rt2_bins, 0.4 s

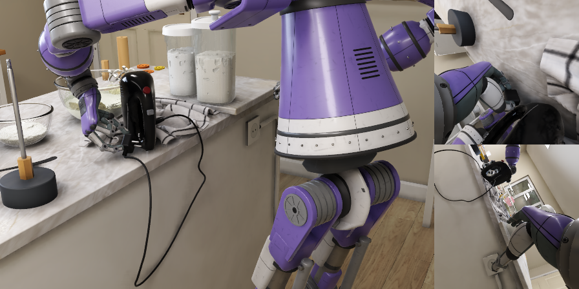R 333 -224 906, 64 16 -75, 30 85 43, 96, tips 15 -12 123, 21 106 124, 4 106 125, -13 107 122. L 343 314 899, -30 -72 -62, 55 -67 51, 32, tips 15 -22 124, 24 -66 125, 6 -72 125, -10 -43 56. Base. Camera -821 746 1346, 80 -49 -36, -53 -85 -2

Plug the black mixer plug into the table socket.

0 128 128 128 128 128 128 0 128 128 128 128 128 128 128 128 128 128 128 128 128 128 128 128 128 128 209 128 128 128 128 128 128 128 128 128 128 128 128 128 128 128
